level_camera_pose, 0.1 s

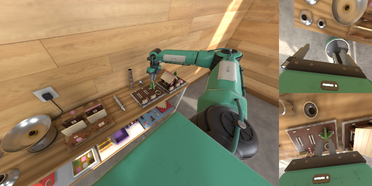R 112 483 635, 0 100 -1, 82 0 58, 20. L -539 285 -10, 0 100 0, 78 0 63, 110. Base. Camera 600, 0 71 70, 100 0 0
R528621409500600499582500558020 L365571248500600500578500563110 B500500500

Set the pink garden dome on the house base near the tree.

R521612406499600500581500558050
